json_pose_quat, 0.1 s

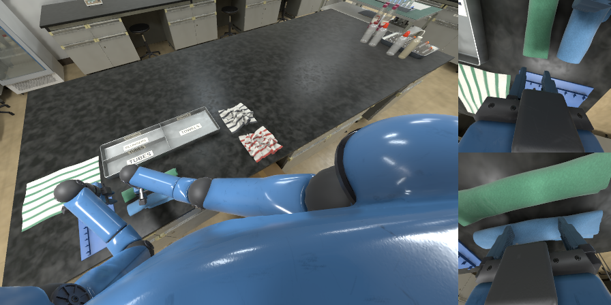R 448 244 817, 0 0 -100, 10 -99 0, 93. L 469 424 863, 17 3 -99, -97 -15 -17, 34. Base. Head -21 59. Camera 93 -25 1590, 48 -19 -86, -36 -93 0
{"right": {"position": [0.448, 0.244, 0.817], "rotation": [0.000, 0.999, 0.050, -0.001], "gripper": 0.093}, "left": {"position": [0.469, 0.424, 0.863], "rotation": [0.066, -0.755, 0.650, -0.056], "gripper": 0.034}, "base": [0.000, 0.000, 0.000], "head": [-0.372, 1.030]}

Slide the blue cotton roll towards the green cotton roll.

{"right": {"position": [0.446, 0.244, 0.814], "rotation": [-0.001, 0.999, 0.050, -0.001]}, "left": {"position": [0.470, 0.424, 0.862]}}
